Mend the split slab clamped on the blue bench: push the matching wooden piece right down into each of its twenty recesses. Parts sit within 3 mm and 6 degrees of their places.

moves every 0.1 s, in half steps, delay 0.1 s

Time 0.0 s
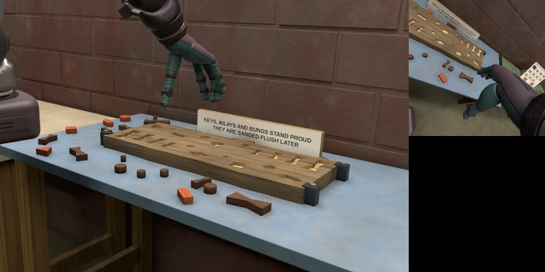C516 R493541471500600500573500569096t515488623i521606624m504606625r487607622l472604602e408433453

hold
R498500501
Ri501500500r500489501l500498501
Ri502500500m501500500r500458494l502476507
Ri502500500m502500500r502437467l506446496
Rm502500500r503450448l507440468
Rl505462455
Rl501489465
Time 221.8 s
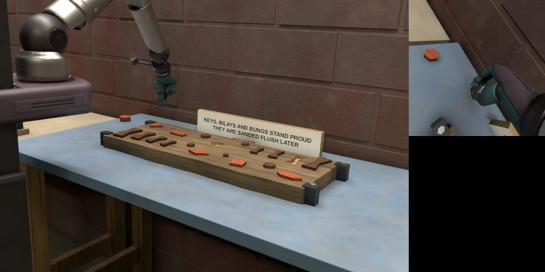C516 R463585676500600500512500599008t515536624i524559626m506558625r490541557l478541552e446469590

R541498368r499501499
R541498368
R542496369
R540498370
R537498380
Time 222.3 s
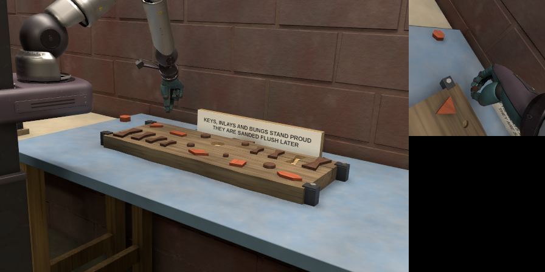C516 R472585650500600500511500599008t515536624i524559626m506558625r490542556l478542551e462465567

R532498396
R523498425
R512498456
hold
hold
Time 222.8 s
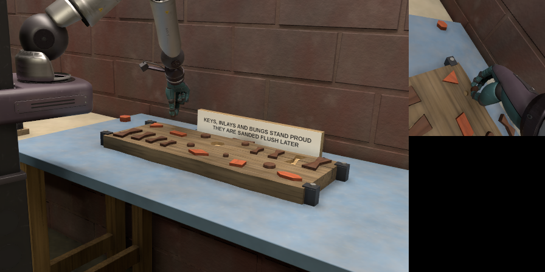C516 R476585635500600500512500599007t515536624i524559626m506558625r490542556l478542551e467464553

R499500498
hold
R499500498499500498500
hold
hold
hold
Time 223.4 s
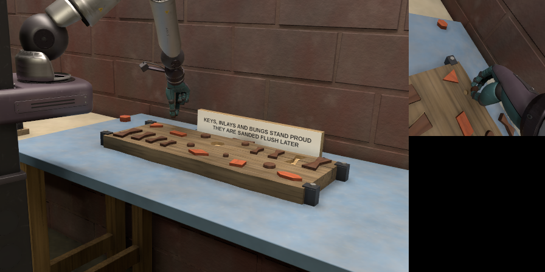C516 R476585635501600500511500599007t515536624i524559626m506558625r490542556l478542551e467464554

R499498498
hold
hold
hold
Ri497487495m500492497r500501499
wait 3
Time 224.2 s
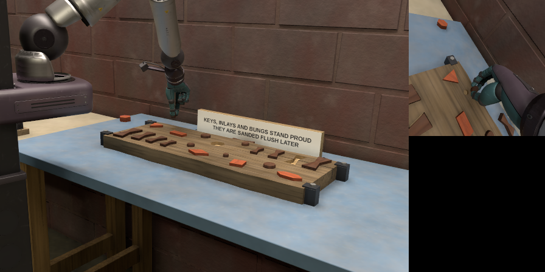C516 R476585635501600500511500599008t515536624i524559626m506558625r490543556l478542551e467464554

hold
R497500499
hold
hold
R499498498
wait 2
R499526498503500501500
R499550498504500501500
R497564497504500501500
R499556498
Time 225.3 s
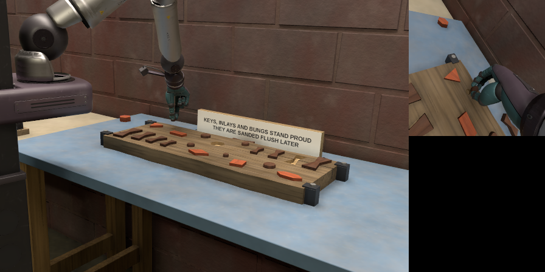C516 R476591635500600501511499599008t515536624i524559626m506558625r490543556l478542551e472470553

R497548499
R499542498
R497530499
Ri498489496m500491495
hold
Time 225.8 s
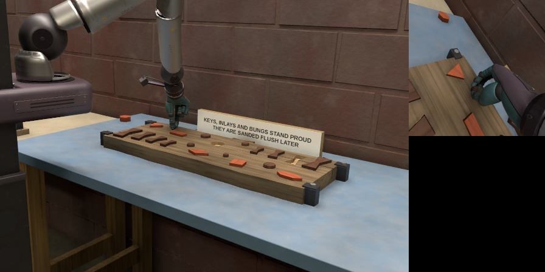C516 R476596635501600502511498599008t515536624i524559625m506558625r490543556l478542551e475475554

hold
R499510498t502516495i498492497m500493497
R497500499t500505498i499497499m500498499
R497496499t500499500i500501500m500501500
R497492499t500497500i500503500m500503500
R499478498t500496500i500505500m500504500
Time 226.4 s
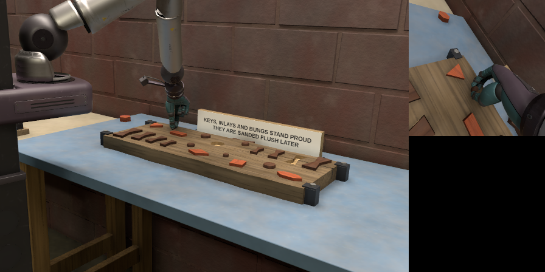C516 R476596636500600501511499599011t515534624i524560626m506559625r490543556l478542551e474475554

R499464498
R500462506m500502500r500500501
R499474515r500497503l500499504
R501488527498500501500m500501500r500498506l500499503
R502500531r500499504l501498506
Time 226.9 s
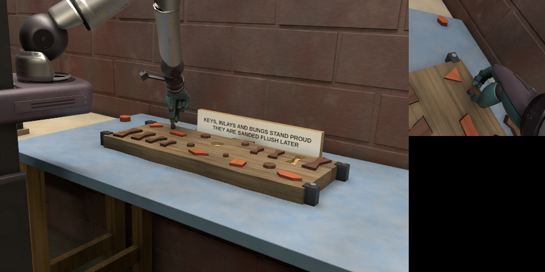C516 R476591637500600502511498599018t515531624i524564625m506563625r490541558l478541553e471470555

R502510525t500499501r500500503l501499504
R499518511498500501500r500500502l500500503
R500526500r500500502l500500502
R499530496r500500502
R499534496t500499500r500500502
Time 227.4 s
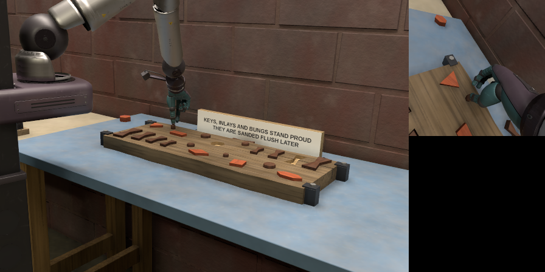C516 R477594641500600500511500599019t515530625i524564625m506564625r490540563l478540558e471473559

R497534497r500500502
R494536496t501498500r500500502
Rt501497501
hold
Rt502496502
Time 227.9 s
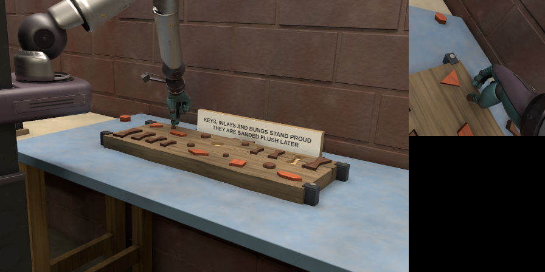C516 R477595641500600500512500599017t514532623i524564625m506564625r490540566l478539559e471473561

Rt502495503
hold
R496510499t502479502i500513500m500514500
R493470504t503472502i500516500m500516500
R482440517502494499500t503469501m500513500
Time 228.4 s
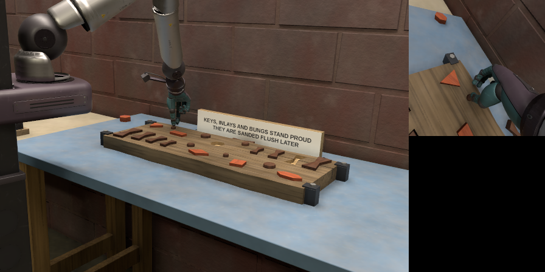C516 R477594641500600499511501599038t515521624i524575626m506575625r490540566l478539559e470472561

R469426532504486499500t502479499l501500501
R448438552502476499500t499501499e458464533
R432466572502466499500t498509500e466490554
R418486589500460500500t498510500e469508570
R411494598500458500500e471522577
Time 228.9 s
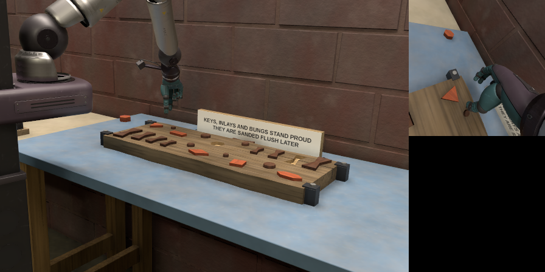C516 R467584653500600500494500600054t515511624i524580626m506580625r490540566l479539560e462466568

R409498599500456500500e470530580
R407498599500456500500
R408498601502456499500
R408498601503456501500
R408498601503456501500
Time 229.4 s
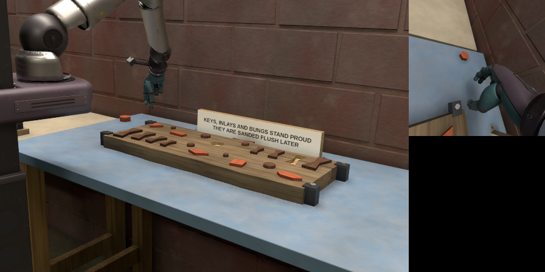C516 R448584674500600500464500593052t515513624i524580626m506580625r490540566l479539560e455473584

R409498599500456500500
R409498599500456500500
R409500599500456500500
R415508592502460499500
R426522580502464499500
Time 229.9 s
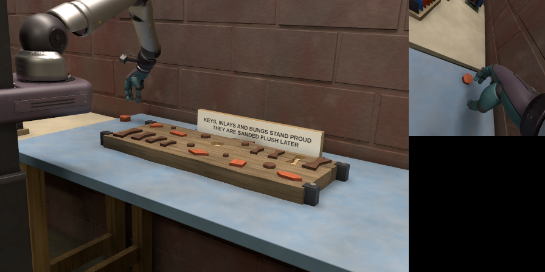C516 R429584695500600499437501577052t515513624i524580626m506580625r490540566l479539560e446486600

R444550559502472499500
R464584538
R481602519
R492602507501498502500
R496576501
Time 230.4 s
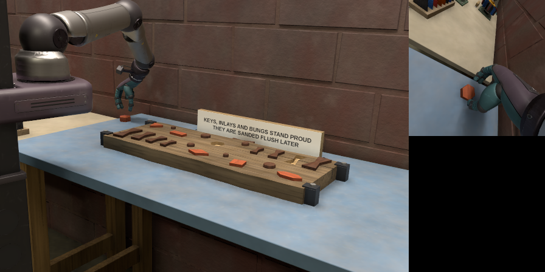C516 R421600704500600500427500569052t515513624i524580626m506580625r490540566l479539560e439506609

R499544496
hold
hold
R501498497
hold
hold
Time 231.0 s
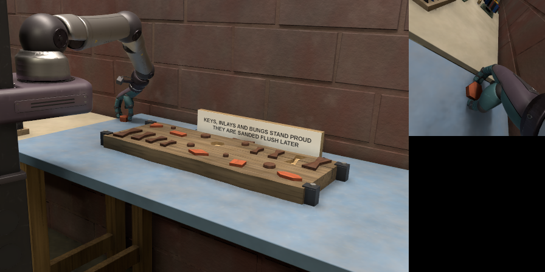C516 R421606704500600500427500569052t515513624i524580626m506580625r490540566l479539560e439511610

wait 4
Rt500505500i500495500m500495500
hold
Ri500495500m500495500
Rt500504500i500494500m500495500
Ri500494500m500495500
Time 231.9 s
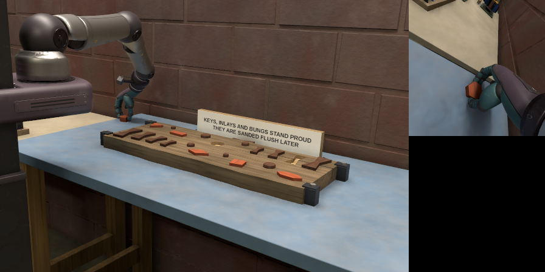C516 R421606704500600500427500569042t515517624i524575626m506575625r490540566l479539560e439511610

Rt500499500i500494500m500498500
Rt501511499i499495499m500496499r500500499l500500499
Rt502524495i499491497m499491497r500500497l500500497
Rt503534491i498487496m499487495
Rt503531491i498485496r500500497l501500497
